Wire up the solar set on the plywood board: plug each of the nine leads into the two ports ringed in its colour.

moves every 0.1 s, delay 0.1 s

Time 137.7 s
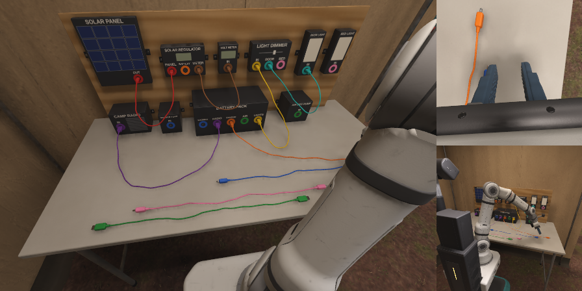C544 R639614357548587512524500403031e555521294 E492544

R524513550500511499500
R509508539500505499500
R503505521
R501501506
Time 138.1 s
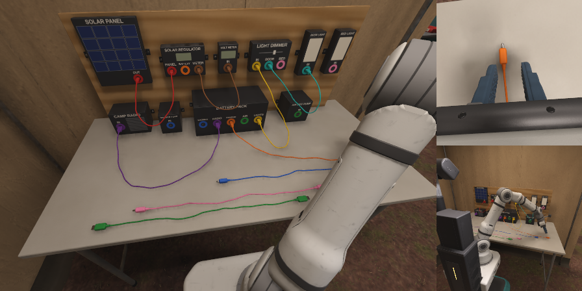C544 R647618374549587505510500401031e564528307 E492544

hold
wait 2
R500500500
R503506501
R509517501500501500500
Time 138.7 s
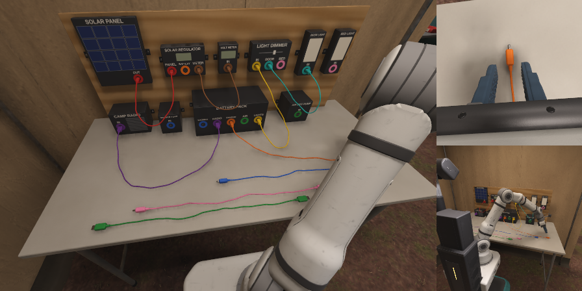C544 R647618374549587505510500401031e564528307 E492544

R514526502
R514527502500501500500
R510523501
R507518501
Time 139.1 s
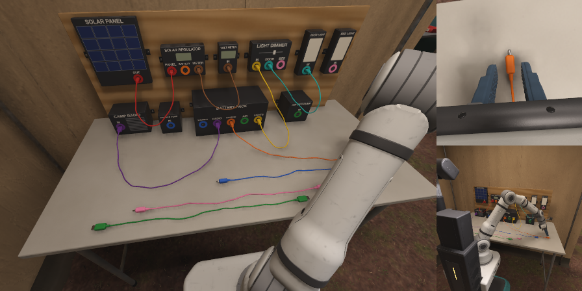C544 R652628375549587504509500400031e570533312 E492544

R504515500
R503514500
R502511500
hold
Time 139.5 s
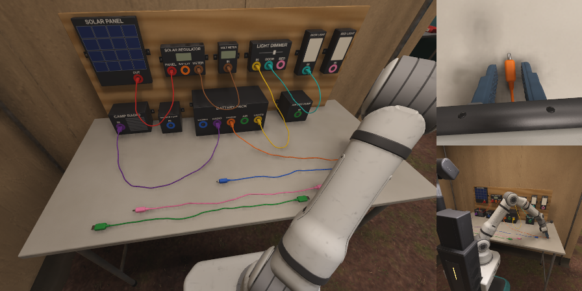C544 R654634375550587505509500400031e572535314 E492544

hold
hold
R500502500500500500469
hold
hold
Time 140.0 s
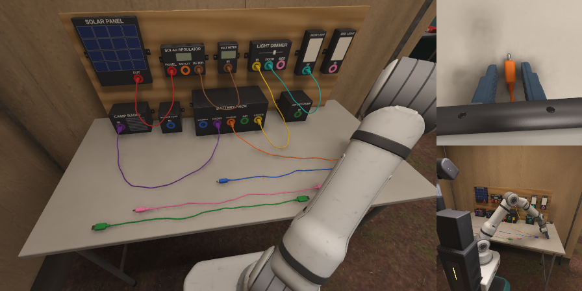C544 R654634376550587505509501400024e572535314 E492544

hold
hold
hold
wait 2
R501487499
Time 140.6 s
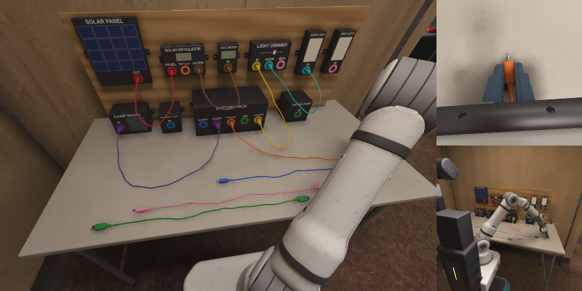C544 R654634375550587505509501400013e572535314 E492544

R500471499
R497454500
R493446502500498500500
R488439504500497500500
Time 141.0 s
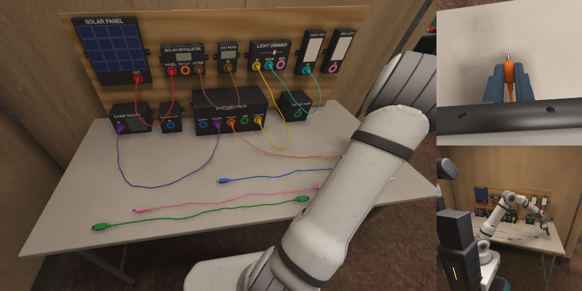C544 R653619375550587505510500401013e567530309 E492544

R480435505500495500500
R466441507500492500500
R454449510500488500500
R444459513499486500500
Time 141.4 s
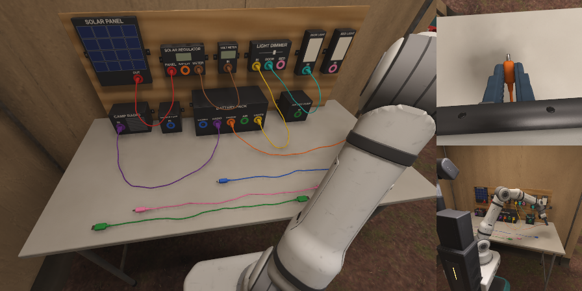C544 R641595378549586511521500402013e556523301 E492544

R439464515500484500500
R436469515500484500500
R435471514500483501500
R433475515500483501500
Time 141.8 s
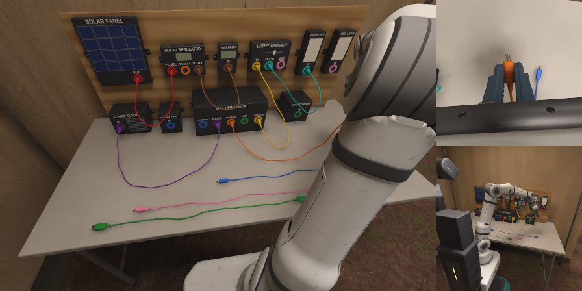C544 R612580385545586522545500411013e544518291 E492544

R433476515500483501500
R432477515500483501500
R432478516500482501500
R431479516500482500500
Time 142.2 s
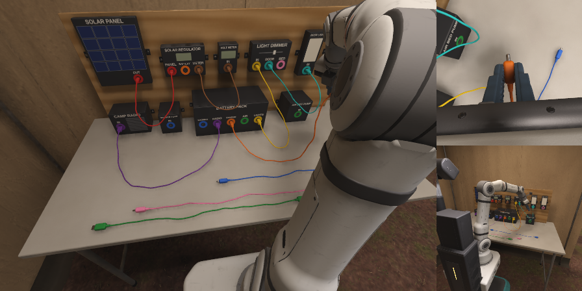C544 R588572390539587531562500422013e537516284 E492544

R431479516500483500500
R432480515500483501500
R432482516500483501500
R431482515500482501500
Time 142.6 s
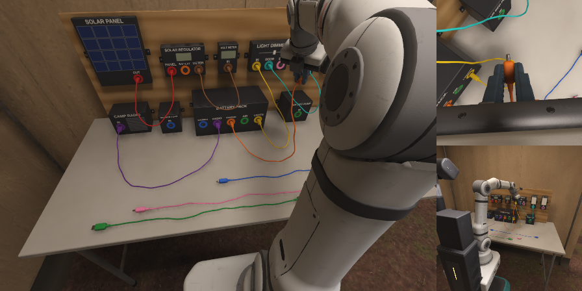C544 R561564396531586540579500439013e533515281 E492544

R430483516500482500500
R430484516500482500500
R429486516500482501500
R428487516500482501500
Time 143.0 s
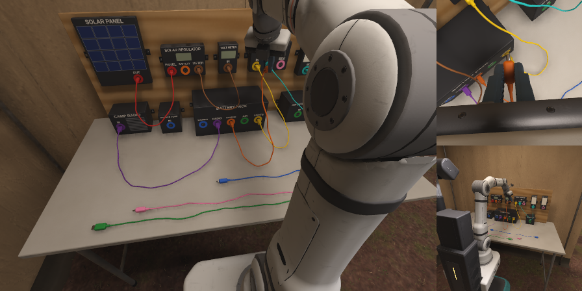C544 R532557402521587546592499460013e530516284 E492544

R427489516500482501500
R427492516500482501500
R427496516500482500500
R427502515500482500500
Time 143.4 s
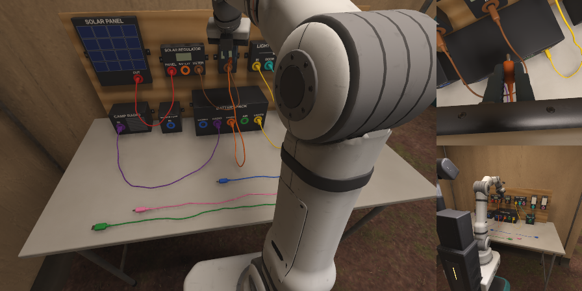C544 R503553408509587549599499484013e525518292 E492544

R427509515500482501500
R432521514501483501500
R440533513501484501500
R458542509500489501500
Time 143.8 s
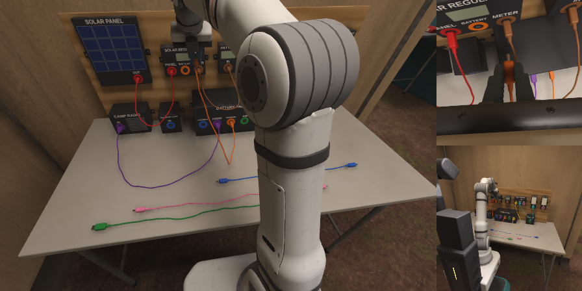C544 R476560414497587550600499508013e517521301 E492544

R476542505500494501500
R490528502500497500500
R497512501
R501502501500500500500
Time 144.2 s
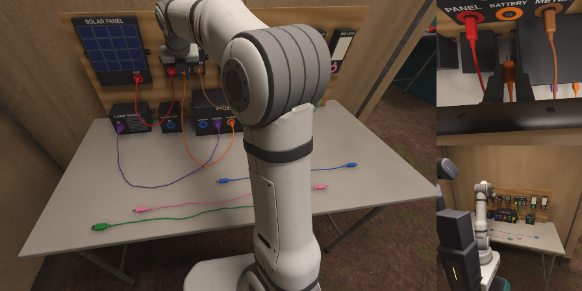C544 R469572415493587549599500514013e515522303 E492544

R501500500
hold
hold
R501500511
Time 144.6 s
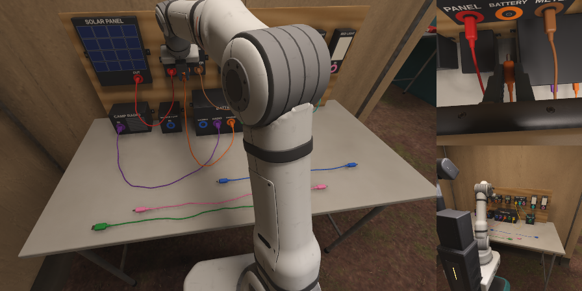C544 R469572415493587550599500513013e515522303 E492544

R501501522
R500502528
R499501524
R498499520
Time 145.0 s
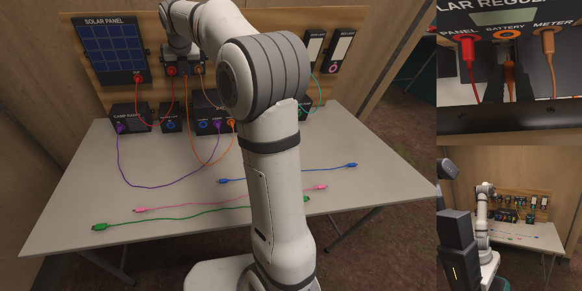C544 R469573424494587549599500513013e512526311 E492544

R498500517
R498500515
R498499513
R499500513
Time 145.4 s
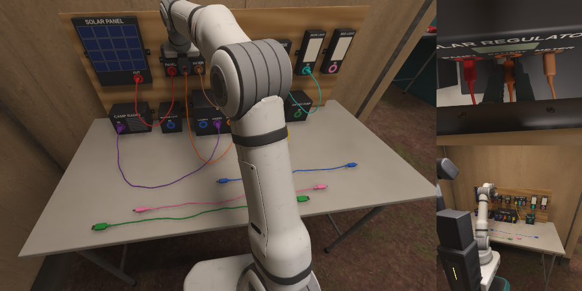C544 R469572431494587549599500513013e510530317 E492544

R499500514
R499500512
hold
hold
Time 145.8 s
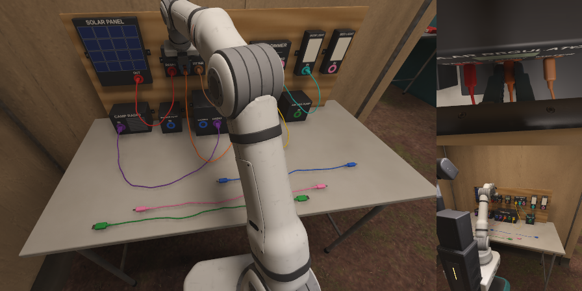C544 R468572432494588547599500513013e509531320 E492544

R500500505
R500500499
R501500498
hold
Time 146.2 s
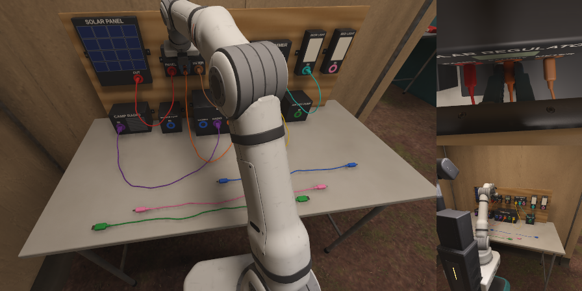C544 R469573431493586550599500513013e510529317 E492544

R501500498
hold
hold
R500500498499500500515
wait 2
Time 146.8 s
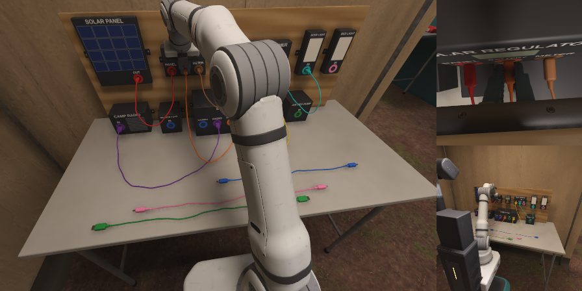C544 R469573430493587550599500514017e510529317 E492544

hold
hold
hold
R501495493
R502485483500499500500
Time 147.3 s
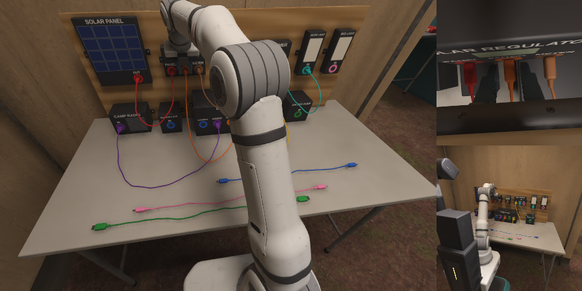C544 R469572429493587549599500514028e511529316 E492544

R500478468501495500505
R496478455500488500500
R490483443500480500500
R486486434500473500500
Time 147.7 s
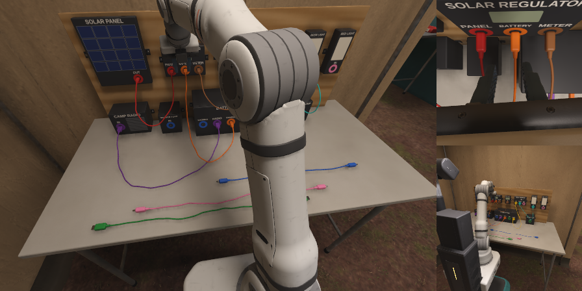C544 R467564413486586548596500529033e516521301 E492544

R484492429500470500500
R483499428499468500500
R483511429499469500500
R484522431499470500500
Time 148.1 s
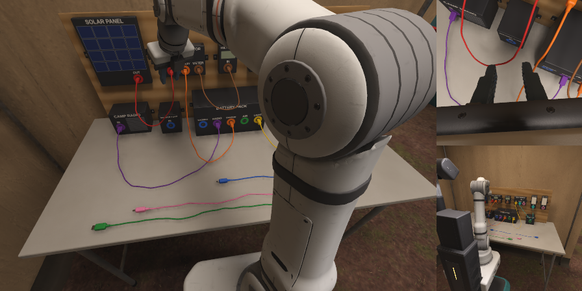C544 R460564385467586538575499566033e525516281 E492544

R485532434499471500500
R486539437499472500500
R487544440499474500500
R487547442499475500500
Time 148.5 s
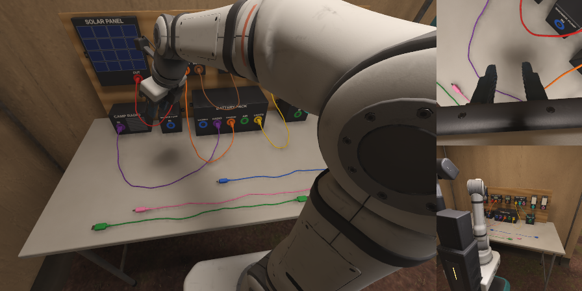C544 R454579359455586523545499589033e532515269 E492544

R488550445499476500500
R489551447499477500500
R490552448499478500500
R491553450499479500500
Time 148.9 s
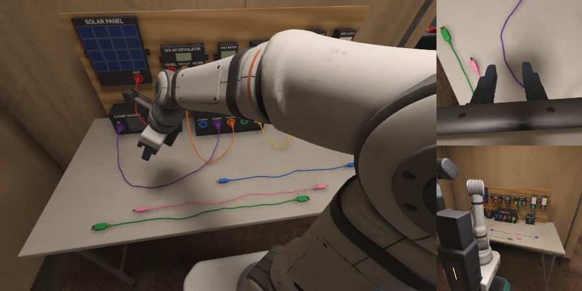C544 R449599337451587508515500599033e534515266 E492544

R492550454499480500500
R494544461500483500500
R496531473500488500500
R498515487
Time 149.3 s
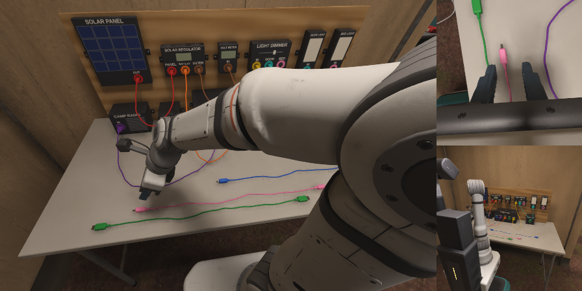C544 R447617321450587496491500600033e531515269 E492544

hold
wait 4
R500499501
hold
hold
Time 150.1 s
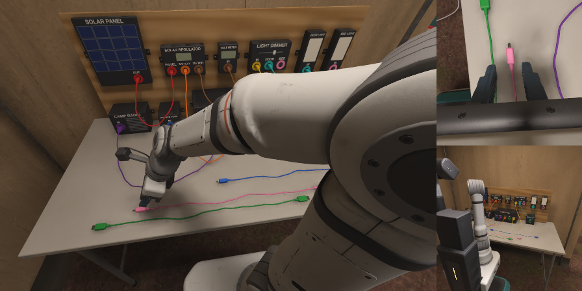C544 R446618321450587495490500600033e531515270 E492544

hold
R493512500500499500497
R486523500500498500500
R483529499
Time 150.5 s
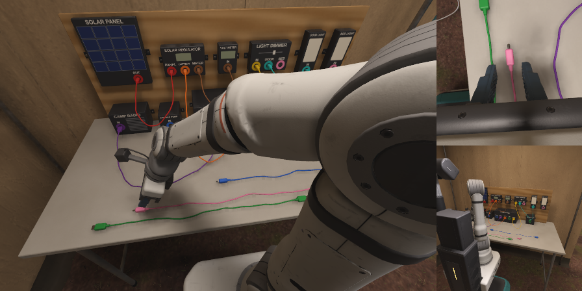C544 R444622321451587495489500599030e527515274 E492544

R486526499500498500500
R490521499
R494518500
R497514499
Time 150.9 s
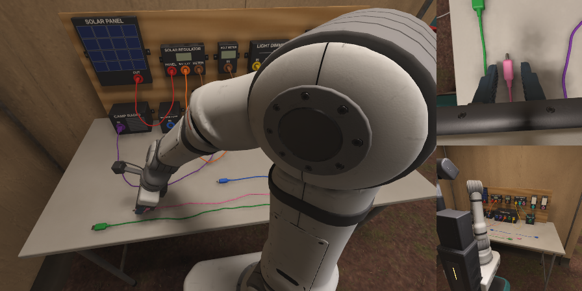C544 R439632321451587494487500599030e519516280 E492544

R498513499
R498508500
hold
R500502500
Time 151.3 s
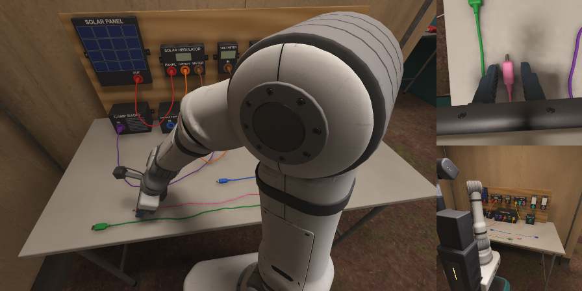C544 R438635320451587494487500599030e516517282 E492544

R500502500500500500470
hold
hold
hold
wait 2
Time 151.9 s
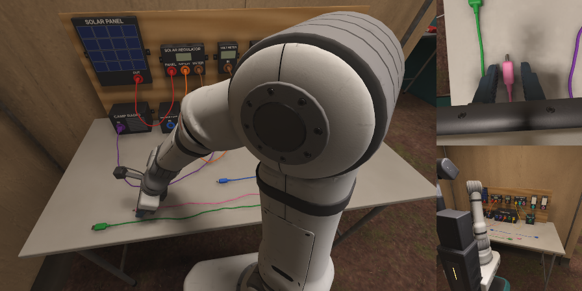C544 R438634320450587494487500599028e516517282 E492544

hold
hold
hold
hold
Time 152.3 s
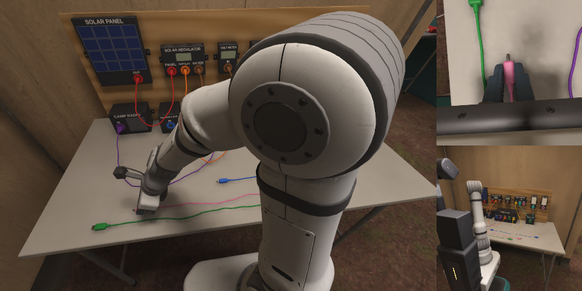C544 R439634320450587494487500599013e516517282 E492544

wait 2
R499487500
R500471502500501500500
R505455505500502500500
R512449511500504500500
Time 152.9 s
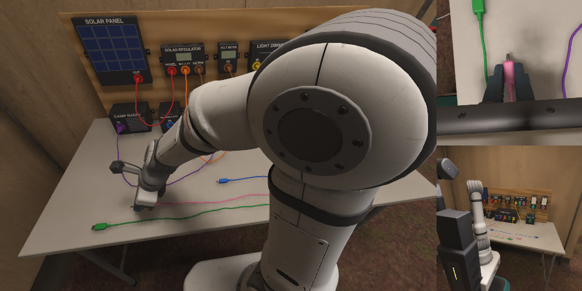C544 R439625321450587494488500599013e523515277 E492544

R526451523500509500500
R539457535500514500500
R547466543500518500500
R550470546500519500500
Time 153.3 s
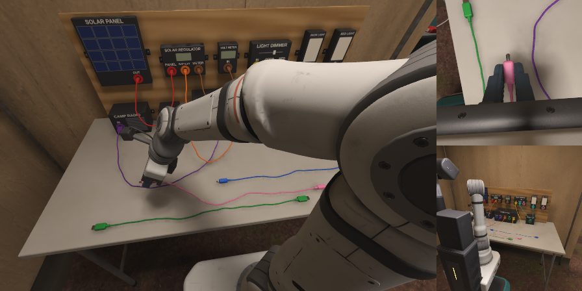C544 R453607333450586503505500600013e534515266 E492544

R552474547500519499500
R553475547500519499500
R553476547500519499500
R553476548501519499500
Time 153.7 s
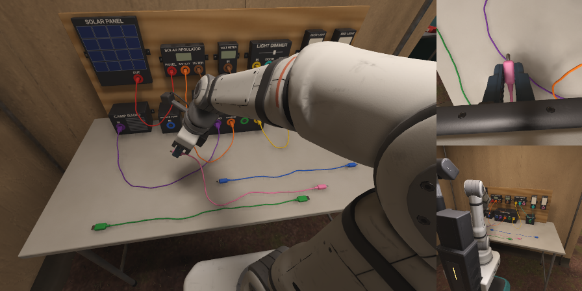C544 R474596352452586515531501595013e535515261 E492544

R553477548501519499500
R553478547500519500500
R552479546500519500500
R551479546500519500500
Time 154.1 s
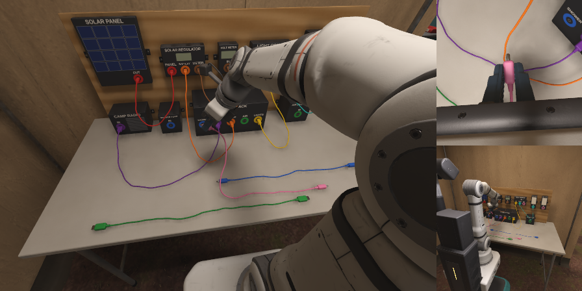C544 R496587370458586527554501584013e532515264 E492544

R551480546500519499500
R552481546500519499500
R553481547501519500500
R554481548501519500500
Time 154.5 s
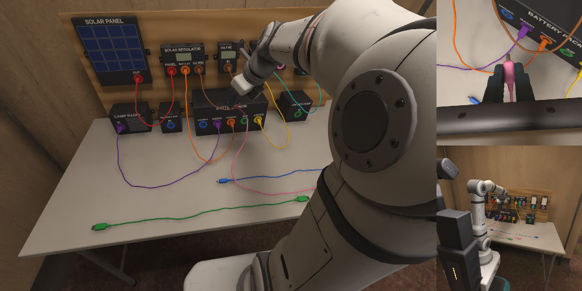C544 R517578388466587537574501567013e532515274 E492544

R556481548501519500500
R557482549500520499500
R557483549500520499500
R557486549500520499500
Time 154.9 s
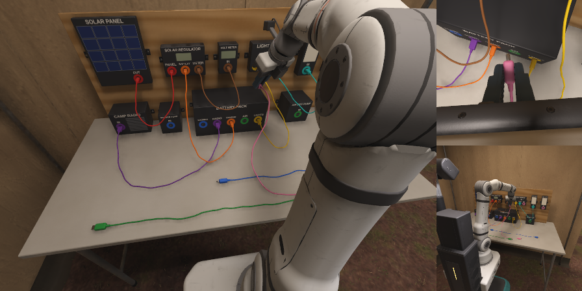C544 R539571407478587544589500545013e536517289 E492544

R558490550501520500500
R557495548501520500500
R548506541501517500500
R536515532501513500500
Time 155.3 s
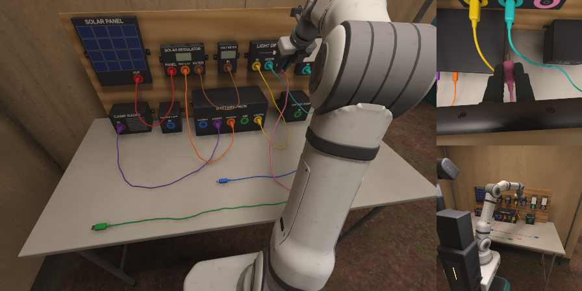C544 R563569426491587549598500518013e542523306 E492544

R520514518501507499500
R507507507500503499500
hold
hold
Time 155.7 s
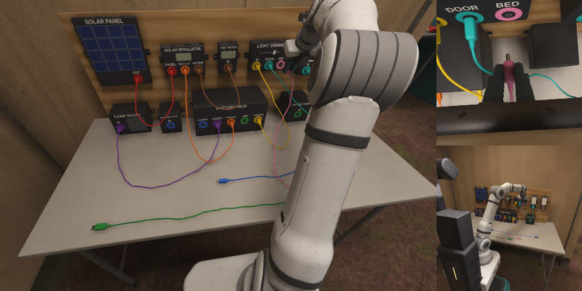C544 R567572429494587549599500513013e544525311 E492544

R500501501
hold
hold
R500501511
R500501522
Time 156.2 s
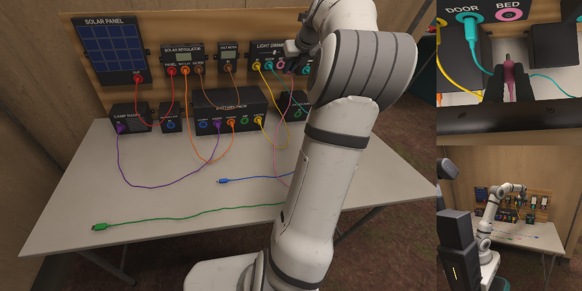C544 R567572430494587549599500513013e544525312 E492544

R500503527
R499501524
R498499520
R498500517
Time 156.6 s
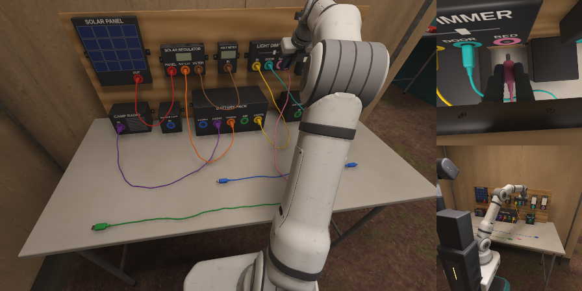C544 R566573440494587549599500514013e546531322 E492544

R498500514
R498499512
R498501514
R498501515
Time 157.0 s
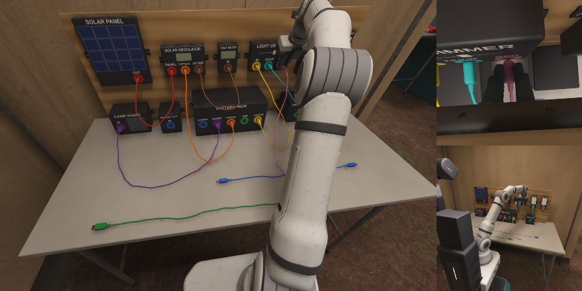C544 R566572445494587548599500513013e547535328 E492544

R498501513
hold
hold
R499501506
R500500500
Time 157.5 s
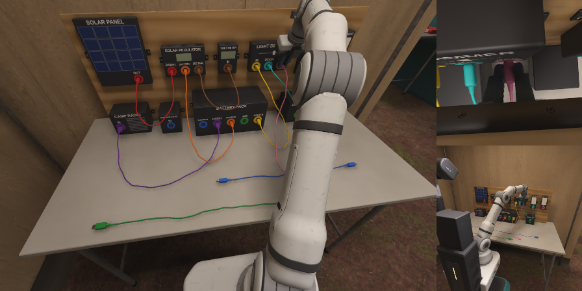C544 R566572445494588547599500513013e547535329 E492544

R500500498
hold
hold
R500500498500500500515
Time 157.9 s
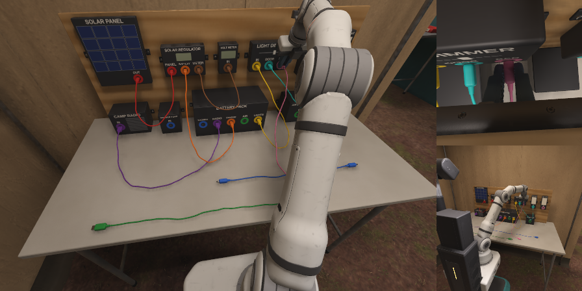C544 R566573444494587550599500513013e546533325 E492544

hold
hold
hold
R501498498
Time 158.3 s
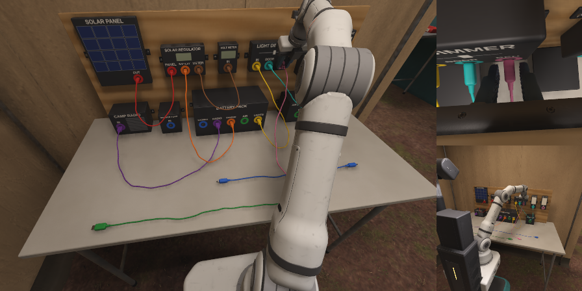C544 R566573444494587550599500513028e546533325 E492544

R502489489499500500500
R504480478498501500500
R505477469492507500500
R507482465486514499503
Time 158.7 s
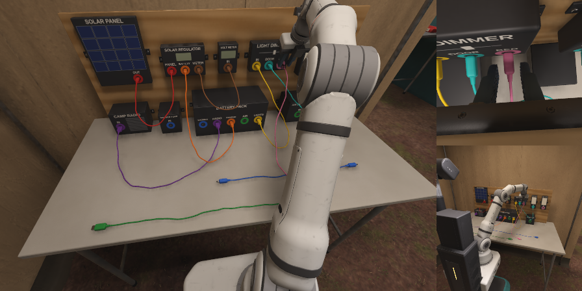C544 R567567438494587548599500512028e546530321 E492544

R508496461486523500500
R510508455490530500500
R510516451495534501500
R510519451497535500500
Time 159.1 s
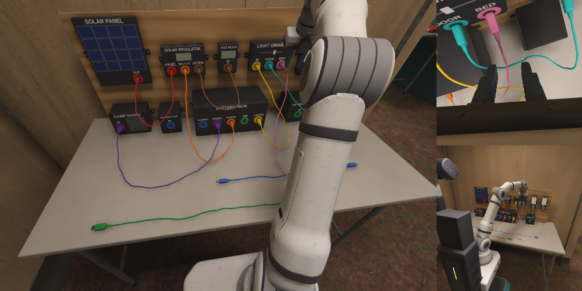C544 R571568419509594532596500472031e543524311 E492544

R510521451498536500500
R510520451498536500500
R509520454499534501500
R509519455499533501500
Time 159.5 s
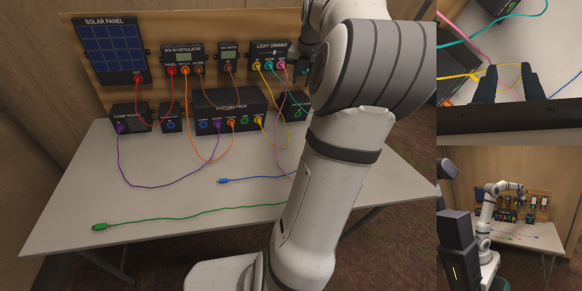C544 R574575402521595524575500434031e539519296 E492544

R508518457499531500500
R508518459499530500500
R508518459500530500500
R508519457500532499500
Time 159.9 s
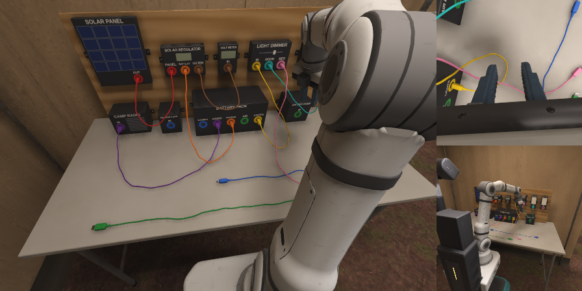C544 R577583385528595513541500409031e537516287 E492544

R508521453500533498500
R508523452500535498500
R508523450500536498500
R508524450499536497500
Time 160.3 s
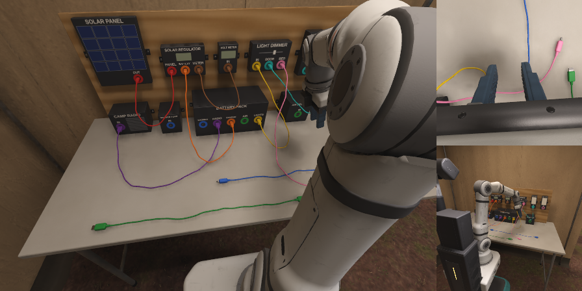C544 R581592366533594499495501400031e535515279 E492544

R508526450498535495500
R508528453496533492500
R507527461494527490500
R505523472493519489500
